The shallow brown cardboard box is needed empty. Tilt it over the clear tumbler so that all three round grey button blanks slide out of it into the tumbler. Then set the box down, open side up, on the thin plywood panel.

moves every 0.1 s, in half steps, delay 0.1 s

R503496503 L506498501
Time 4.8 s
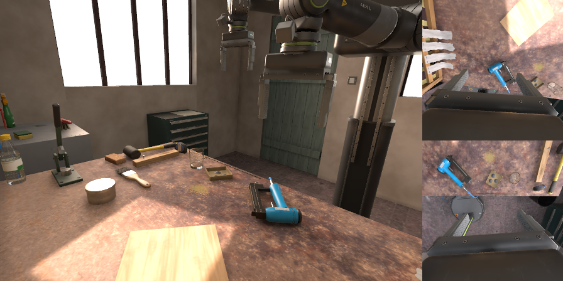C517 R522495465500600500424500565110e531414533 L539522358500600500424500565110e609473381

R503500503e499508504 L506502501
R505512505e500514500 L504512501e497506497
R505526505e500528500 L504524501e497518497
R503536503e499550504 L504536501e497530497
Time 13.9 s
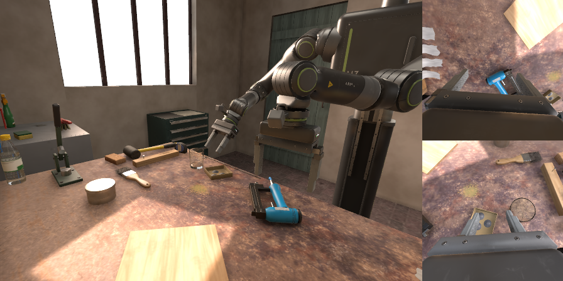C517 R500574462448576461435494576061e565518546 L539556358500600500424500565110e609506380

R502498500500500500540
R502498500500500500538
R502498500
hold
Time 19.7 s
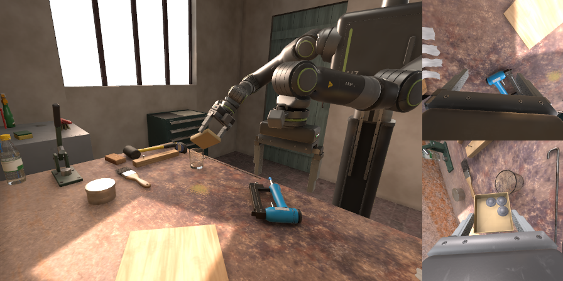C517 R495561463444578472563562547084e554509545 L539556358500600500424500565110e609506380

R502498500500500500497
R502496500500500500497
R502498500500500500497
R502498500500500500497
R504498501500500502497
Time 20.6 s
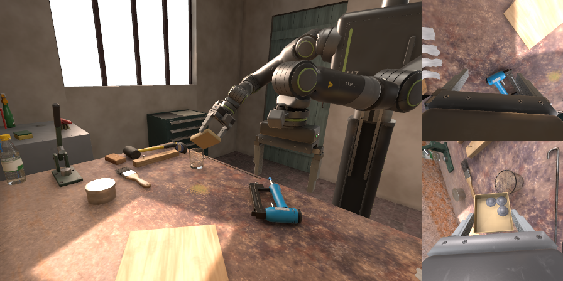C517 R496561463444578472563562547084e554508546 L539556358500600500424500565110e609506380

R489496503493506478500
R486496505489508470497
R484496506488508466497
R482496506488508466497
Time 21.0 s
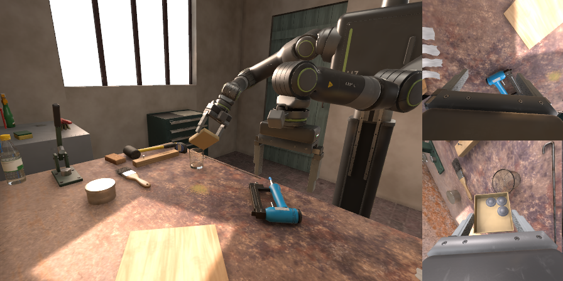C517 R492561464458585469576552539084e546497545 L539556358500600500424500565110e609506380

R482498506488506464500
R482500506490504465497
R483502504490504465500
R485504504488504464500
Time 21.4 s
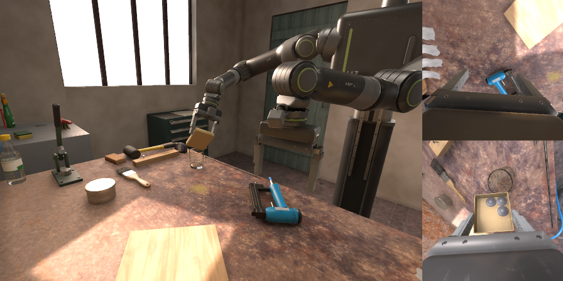C517 R487561465480591463589532532084e540494542 L539556358500600500424500565110e609506380

R486504507486502466497
R488504507483500467497
R492504506482498473497
R496500507482498481497
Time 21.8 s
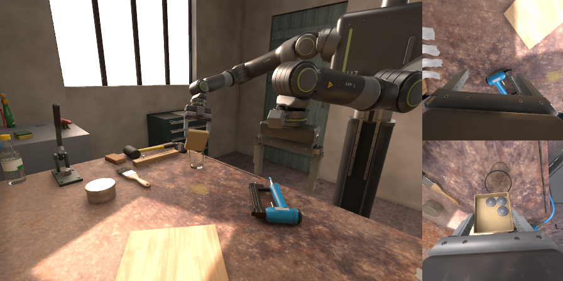C517 R484563466504588453595512529084e538499537 L539556358500600500424500565110e609506381

R498498508482500489500
R500498508485500494500
R502498509488500497500
R502498507488500497500
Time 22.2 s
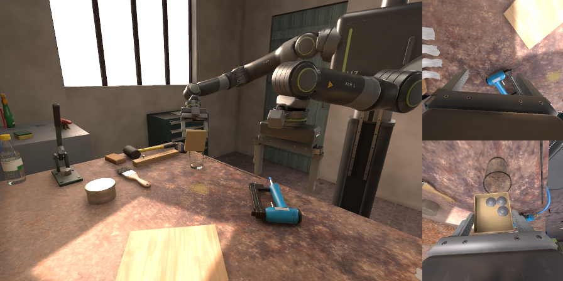C517 R483563468511581442596508529084e538500537 L539556358500600500424500565110e609506381

R501498506488502497500
R501498506488502497500
R501498506488500497500
R503498505488500497500
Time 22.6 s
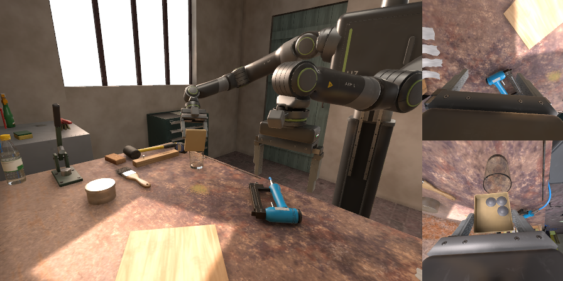C517 R482563469512575435596508527084e539501537 L539556358500600500424500565110e609506380

R502498507486500497500
R502498509484500496500
R500498508485500494500
R500498508485500494500
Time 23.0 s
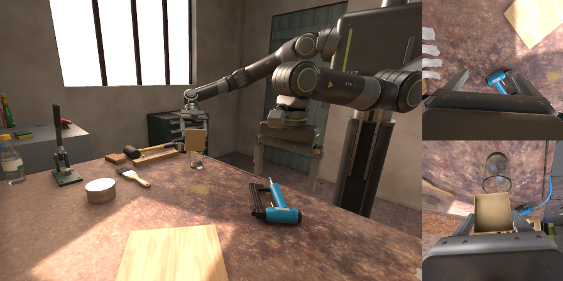C517 R482564471514567428596508526084e539503536 L539556358500600500424500565110e609506380

R503496505486500497500
R503496503492500500497
hold
hold
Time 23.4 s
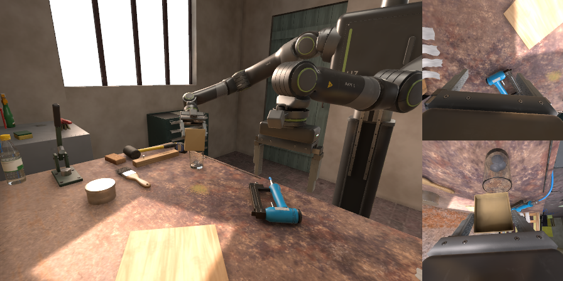C517 R482564472516561422596508526084e540505535 L539556358500600500424500565110e609506380

hold
R504498501500500500497
R504498501500500500497
R502496500500500500497
R502496499502500500497
R504498499502500500497
R504498501500500500497
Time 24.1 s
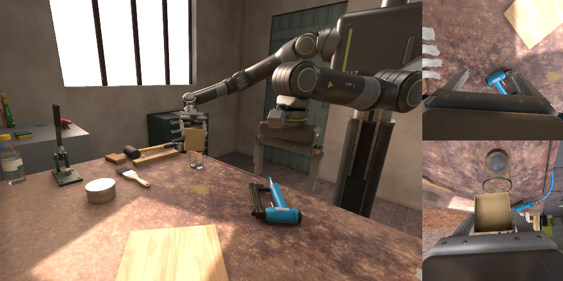C517 R482564472516562423596508526084e540505535 L539556358500600500424500565110e609506380

hold
hold
R502490482505492503500
R499484461511484505500
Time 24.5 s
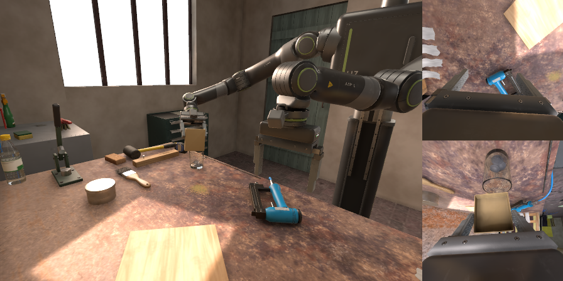C517 R482564472516562423596508527084e539505534 L539556358500600500424500565110e609506380

R500480442517476506500
R500478432519472507500
R500478426520470509500
R501480422520470511500
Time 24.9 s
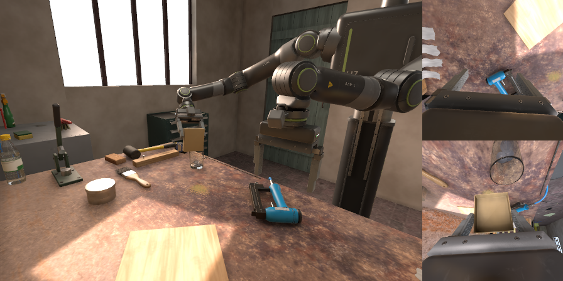C517 R481560458527572436589507545084e532509522 L539556358500600500424500565110e609506380

R503480420518470513500
R504482423517470514500
R507484421517470514500
R507486419517470516500
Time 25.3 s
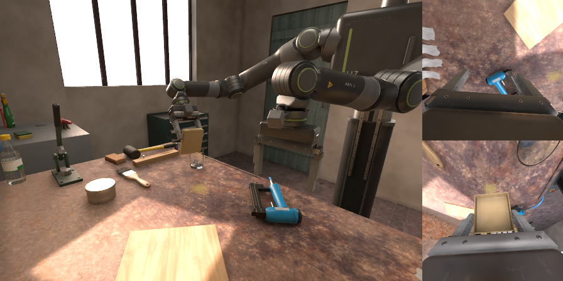C517 R481556441532583454575508565084e525514502 L539556358500600500424500565110e609506381

R507488419517470516500
R509490422514470518500
R511490422514470518500
R510492424512470519500
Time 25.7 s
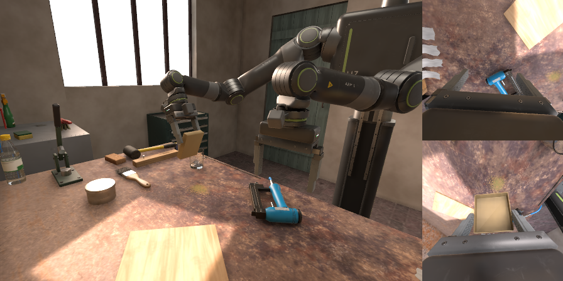C517 R482554423530591471557507582084e523516480 L539556358500600500424500565110e609506381

R512494425512470519500
R512496425509470521500
R512498427509470521500
R513500431507470520500
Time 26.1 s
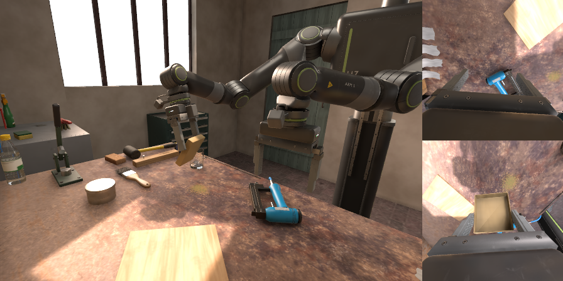C517 R484554406521597485535507593084e526517460 L539556358500600500424500565110e609506381

R512502433507470522500
R512504435504472524500
R512506435503472523500
R511508437503470523500
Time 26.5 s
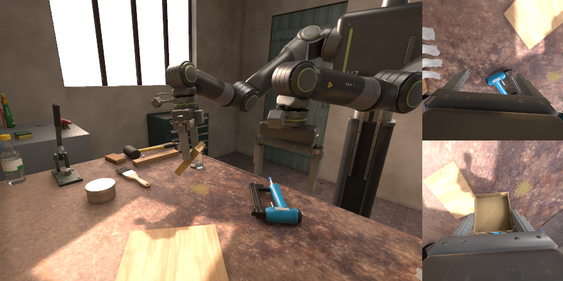C517 R486555391507600493513506599084e532517445 L539556358500600500424500565110e609506381

R512508441503470523500
R511510445501470523500
R510514449499470522500
R510516451497470522500
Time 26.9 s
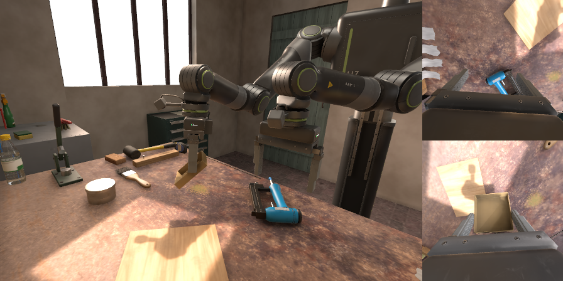C517 R487558378491599494488505599084e539519436 L539556358500600500424500565110e609506381

R509518455495470521500
R508520457494470523500
R508522459492470523500
R507522463493470521500
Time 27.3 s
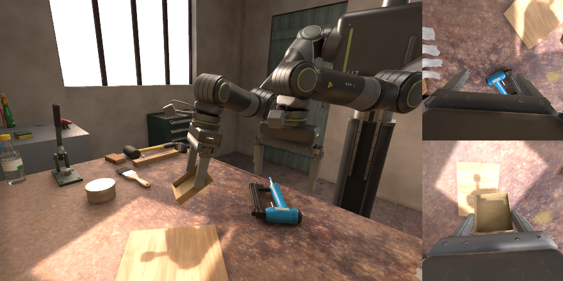C517 R489562367477596487465504594084e545523433 L539556358500600500424500565110e609506381

R506524468491470520500
R505528470489472520500
R504530476489472520500
R501532478489470520500
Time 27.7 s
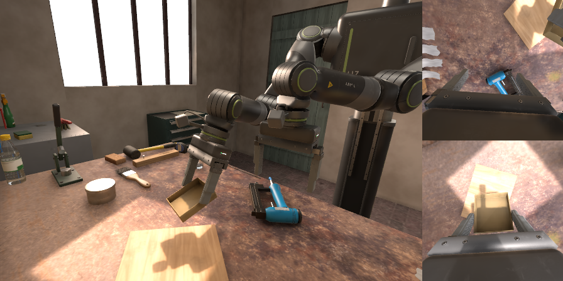C517 R489569360467591474445503583084e551528434 L539556358500600500424500565110e609506381

R500534482487470519500
R499536485485470519500
R498538489484470517500
R498540493484470515500
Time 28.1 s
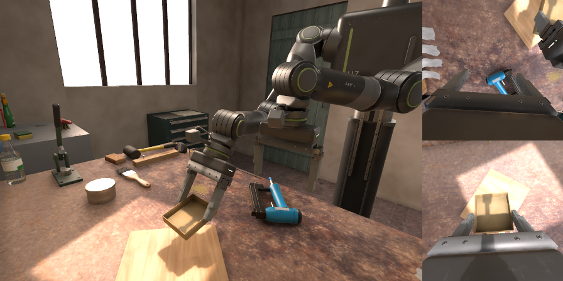C517 R489577356462582457426501568084e553534440 L539556358500600500424500565110e609506381

R497542497482470514500
R497544497482472514500
R499544498489482510500
R499540496495492505500
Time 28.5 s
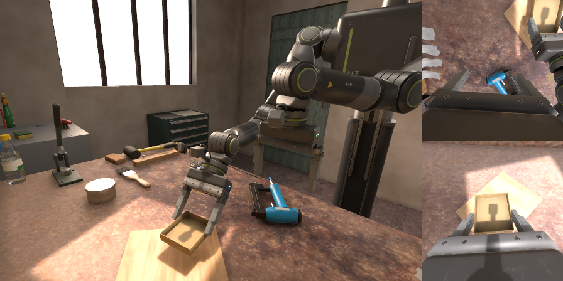C517 R487588355465572440414500551084e553536444 L539556358500600500424500565110e609506381

R501530494
R502520499
R504508501
hold
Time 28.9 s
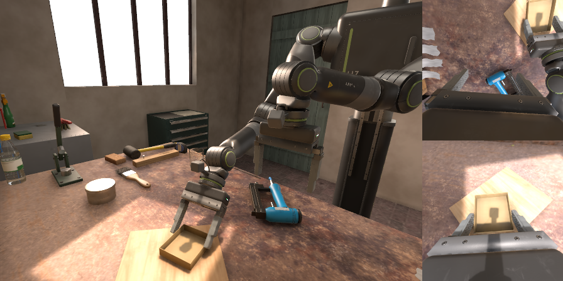C517 R487594354465571438413500549085e552534441 L539556358500600500424500565110e609506381

hold
hold
R504498501500500500520
hold
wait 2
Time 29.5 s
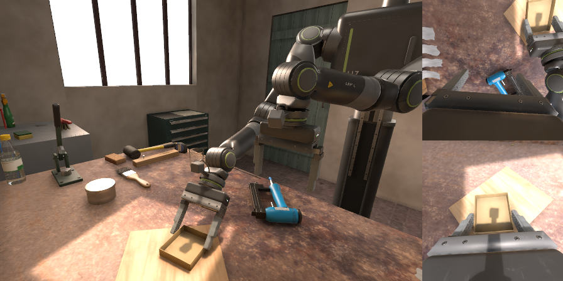C517 R487594354465571438413500549085e552534441 L539556358500600500424500565110e609506381

hold
hold
R505484505
R509468513
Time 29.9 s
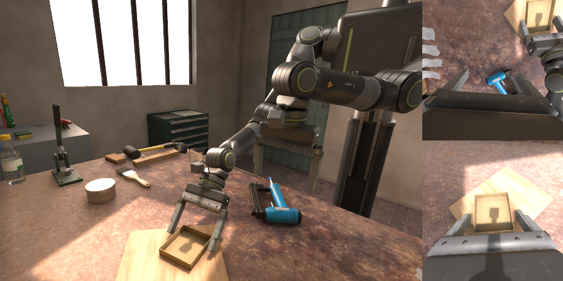C517 R487593354465571438413500549104e552535442 L539556358500600500424500565110e609506381

R514446520
R518424529
R517418531
R517432525
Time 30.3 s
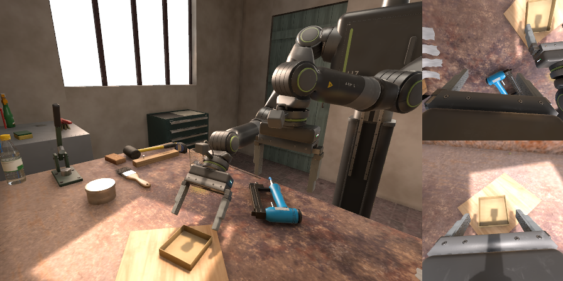C517 R490577361465571438413500549104e555540451 L539556358500600500424500565110e609506381

R513454515
hold
R502494500
hold
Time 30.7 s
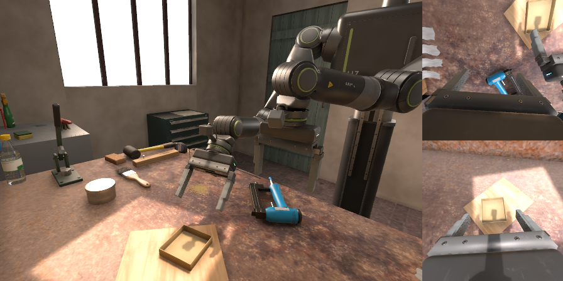C517 R491574362465571438413500549104e556541453 L539556358500600500424500565110e609506381

hold
hold
hold
hold
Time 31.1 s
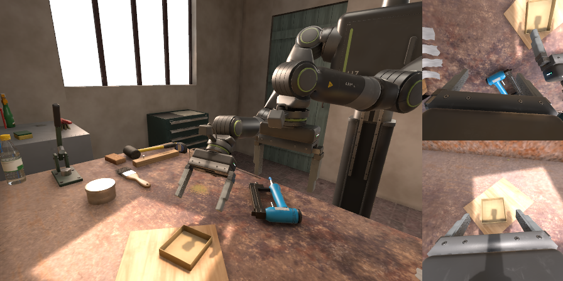C517 R491573362465571438413500549104e555541453 L539556358500600500424500565110e609506381

hold
hold
hold
hold
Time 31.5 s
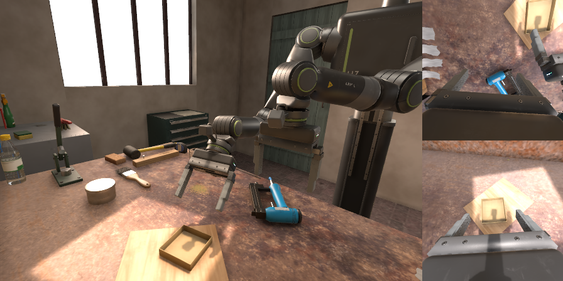C517 R491573362465571438413500549104e555541453 L539556358500600500424500565110e609506381

done
